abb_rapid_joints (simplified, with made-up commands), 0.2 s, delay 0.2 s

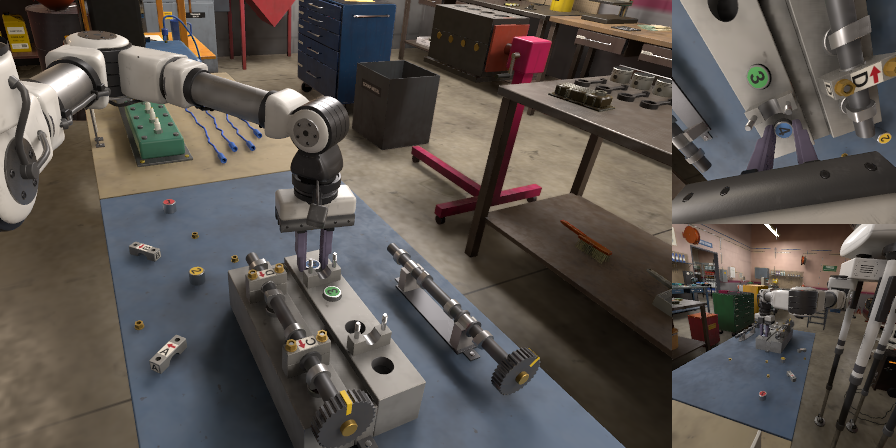R joints -63 91 94 126 92 86 -133, 627 -2 84, 0 0 -100, -94 35 0, 24. Torso joints 630. Base. Camera 272 -499 530, 53 67 -52, 80 -59 6
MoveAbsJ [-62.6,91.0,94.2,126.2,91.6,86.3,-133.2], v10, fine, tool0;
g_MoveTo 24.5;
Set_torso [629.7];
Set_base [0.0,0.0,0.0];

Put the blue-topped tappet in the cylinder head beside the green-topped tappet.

MoveAbsJ [-62.6,90.9,94.3,126.2,91.6,86.2,-133.2], v10, fine, tool0;
g_MoveTo 50.5;
